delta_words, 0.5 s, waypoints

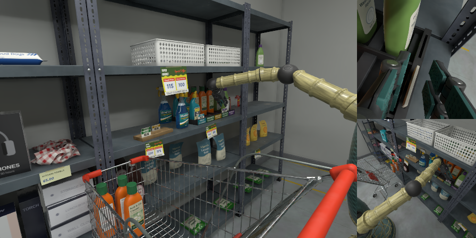R 353 221 1605, 47 69 56, 77 -1 -64, 29. Base. Camera 709, -1 21 98, 100 4 0

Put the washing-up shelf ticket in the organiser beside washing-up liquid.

R left 1 down 41 near 1 cw 5 B500500500
